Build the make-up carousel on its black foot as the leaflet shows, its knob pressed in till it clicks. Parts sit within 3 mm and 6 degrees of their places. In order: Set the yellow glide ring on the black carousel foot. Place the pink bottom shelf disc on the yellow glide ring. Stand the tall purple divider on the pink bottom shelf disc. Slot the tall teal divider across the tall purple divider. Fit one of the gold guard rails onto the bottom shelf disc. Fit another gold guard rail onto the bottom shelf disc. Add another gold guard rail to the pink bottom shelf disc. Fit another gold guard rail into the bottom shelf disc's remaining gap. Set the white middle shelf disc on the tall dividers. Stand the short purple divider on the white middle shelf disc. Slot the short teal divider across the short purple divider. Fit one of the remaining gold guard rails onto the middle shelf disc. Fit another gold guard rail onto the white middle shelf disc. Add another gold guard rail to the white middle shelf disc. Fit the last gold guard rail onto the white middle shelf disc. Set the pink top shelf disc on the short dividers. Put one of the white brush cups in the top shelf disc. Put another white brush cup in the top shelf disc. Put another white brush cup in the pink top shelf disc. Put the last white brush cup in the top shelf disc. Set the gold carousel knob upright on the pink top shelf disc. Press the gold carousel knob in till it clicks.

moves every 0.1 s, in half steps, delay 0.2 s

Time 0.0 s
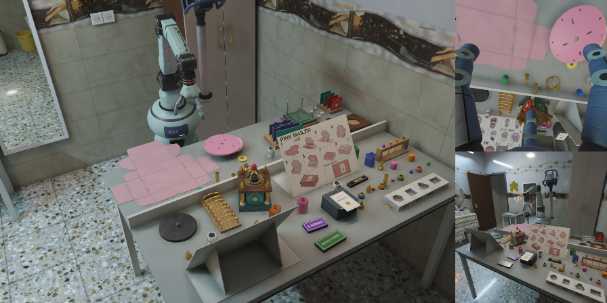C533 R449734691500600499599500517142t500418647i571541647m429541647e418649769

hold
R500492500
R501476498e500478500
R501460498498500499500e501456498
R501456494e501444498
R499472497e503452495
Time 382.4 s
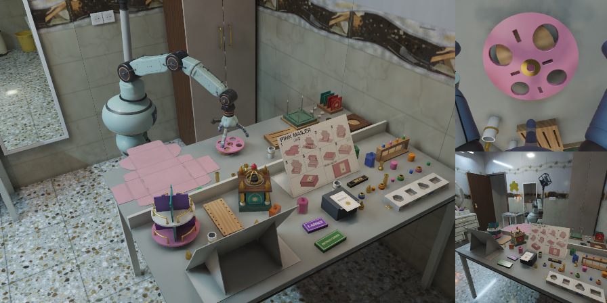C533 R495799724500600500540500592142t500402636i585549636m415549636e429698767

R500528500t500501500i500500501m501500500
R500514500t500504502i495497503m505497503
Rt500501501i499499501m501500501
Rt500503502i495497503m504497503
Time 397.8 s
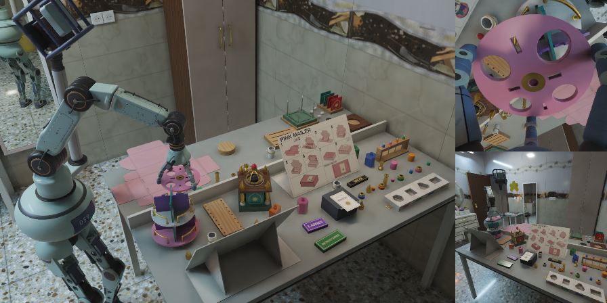C533 R445743568499600500431499572142t500419646i575544643m425544643e365653579

Rt502516504
R490506497t502516504
R474520490t502516504
R460530485t502516504
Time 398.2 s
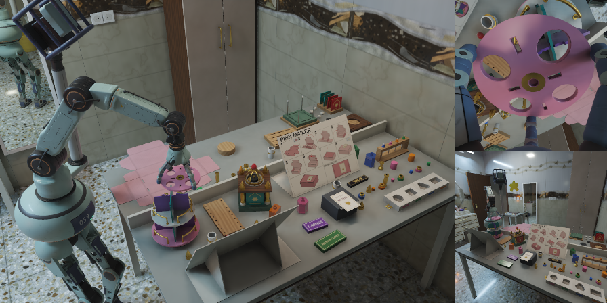C533 R445743568499600500431499572142t500419646i575544643m425544643e364653579

R456534485t502516504
R463536488t502516504
R473538492t502516504
R484534496t502516504
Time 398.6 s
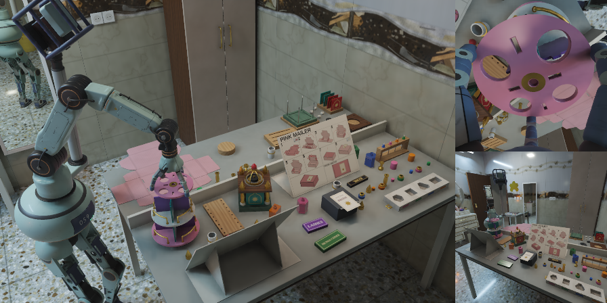C533 R437751564499600500431499572142t500419646i575544643m425544643e361650578

R494526499t502516504
R498516499t502516504
R500508500t502516504
Rt502516504
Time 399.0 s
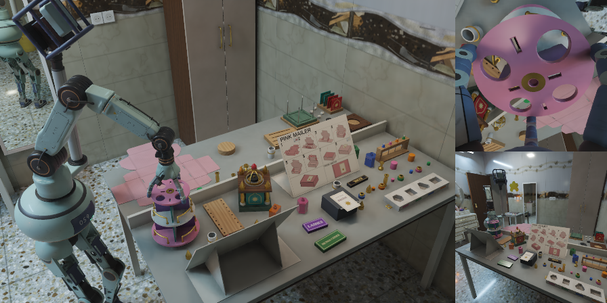C533 R434757563499600500431499572142t500419646i575544643m425544643e361651577

Rt502516504
Rt502516504
R499498502497500501500t502516504
R499500502t502516504
R499502502t502516504
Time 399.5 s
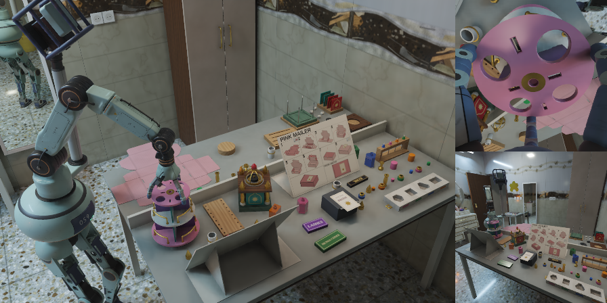C533 R434758563499600500431499572142t500419646i575544643m425544643e361651577

R500504500t502516504
R500506500t502516504
R500506500t502516504
R500506500t502516504
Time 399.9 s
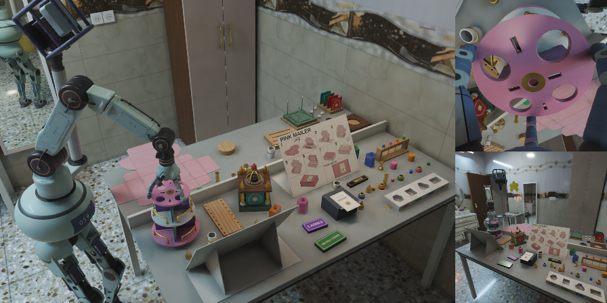C533 R434759564499600499431500572142t500419646i575544643m425544643e362651577

R500506500t502516504
R500506500t502516504
R500506500t502516504
R500504500t502516504
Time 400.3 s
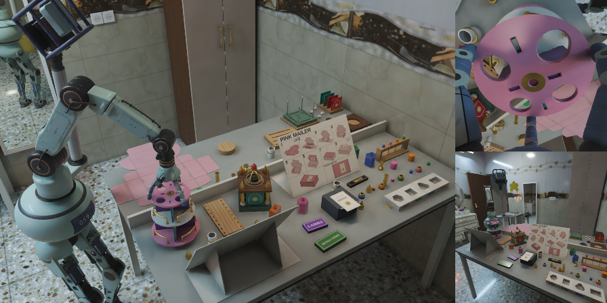C533 R434760564499600499431500572142t500419646i575544643m425544643e362652577

Rt502516504
Rt502516504
Rt502516504
Rt502516504
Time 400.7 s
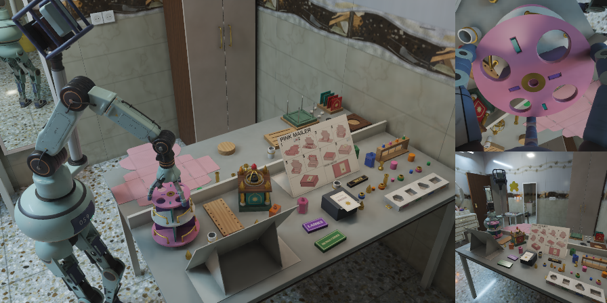C533 R434761564499600499431500572142t500419646i575544643m425544643e363652577

R500500500500500500500t502516504
Rt502516504
Rt502516504
Rt502516504
R500500500500500500500t502516504
Rt502516504
Rt503516504
Rt503516504
Rt502511503i486490505m511494504
Rt501503501i496497502m503498501
Rt500499500i501501499m499501499
Rt500497499i503502498m497502498
Rt500494497i505502496m495503496
Rt500488492i508504494m492504494
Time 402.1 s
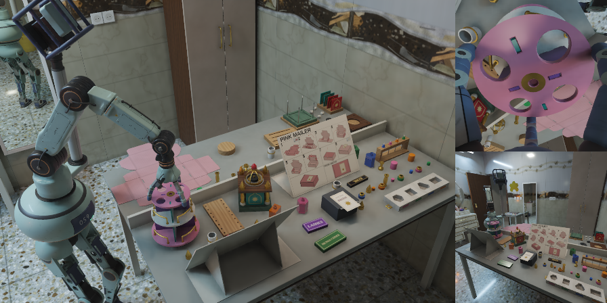C533 R434761564500600499431500572142t500417645i576545642m424545642e362652577

Rt500491494i505502497m495502497
Rt500495497i501500500m500500501
Rm502499502
hold
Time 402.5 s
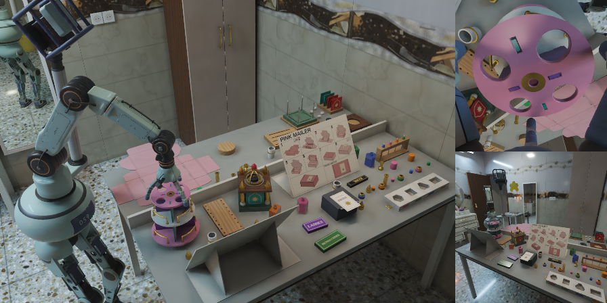C533 R434761564500600499431500572142t500406639i583548638m417548637e362652577

Rm500500501
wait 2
R500476500499500502500
R500454500
R500442500
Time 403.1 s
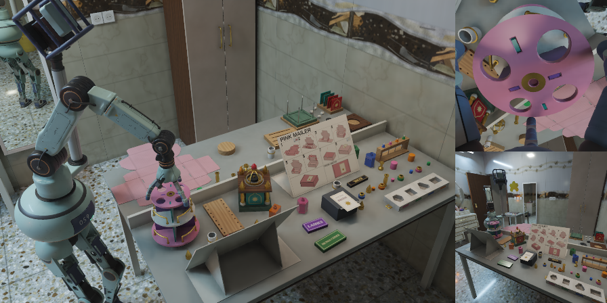C533 R434760564499600499431500572142t500406639i581547639m418547640e362652577

R500440500
R502448501
R502460501
R500478500
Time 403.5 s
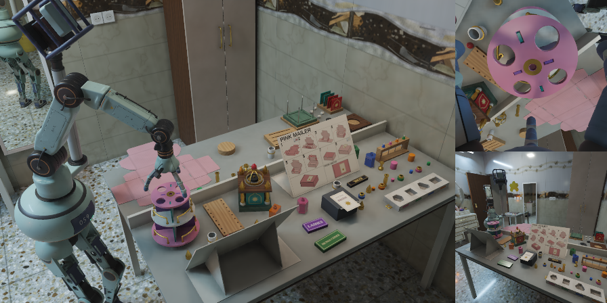C533 R434748564499600499431500572142t500406639i581547639m418547640e358648578

hold
hold
hold
Rt500501501i500500501m501499500
Rt500504503i497498503m503498502
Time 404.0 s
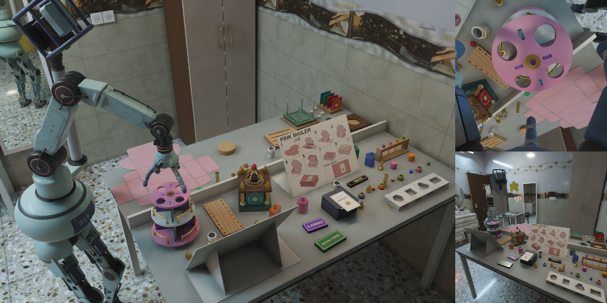C533 R434744564499600499431500572142t500406639i581547639m418547640e356647578

Rt500508505i493496505m507496504
Rt500510506i491495506m509495506
Rt500508505i492496505
hold
Rt500502501
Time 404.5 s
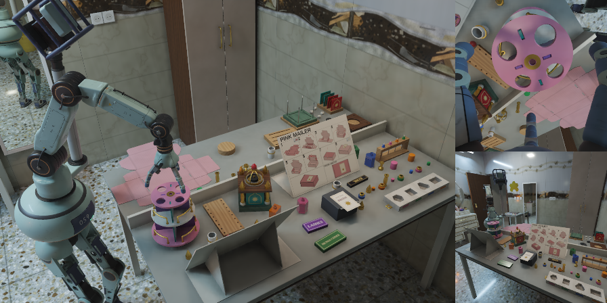C533 R434744564499600499431500572142t500415645i574543644m426543644e356647578

Rm501499501
hold
R513502493t500512500i490493500m511493500
R536506481m511494500
R563512464t500510500i491494500m509495500
